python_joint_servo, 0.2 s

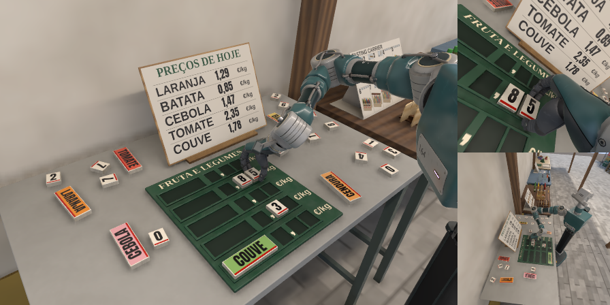R joints 64 57 -90 127 32 -98 117, 448 -210 911, 1 0 -100, 71 -70 1, 46, tips 15 16 125, 23 76 126, 6 76 126, -10 43 56, -22 42 51. Torso joints 751. Base. Camera 450 584 1536, 8 -81 -58, -99 -12 3
arm.servo_j([1.120, 0.990, -1.571, 2.210, 0.555, -1.715, 2.038])
arm.gripper.move(0.046)
arm.move_thumb(0.015, 0.016, 0.125)
arm.move_index(0.023, 0.076, 0.126)
arm.move_middle(0.006, 0.076, 0.126)
arm.move_ring(-0.010, 0.043, 0.056)
arm.move_little(-0.022, 0.042, 0.051)
torso.move(0.751)
base.move(0.000, 0.000, 0.000)

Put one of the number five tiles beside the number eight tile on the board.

arm.servo_j([1.120, 0.988, -1.571, 2.209, 0.554, -1.715, 2.039])
arm.gripper.move(0.054)
arm.move_thumb(0.015, 0.012, 0.125)
arm.move_index(0.023, 0.081, 0.126)
arm.move_middle(0.006, 0.081, 0.126)
arm.move_ring(-0.010, 0.042, 0.057)
arm.move_little(-0.021, 0.041, 0.051)
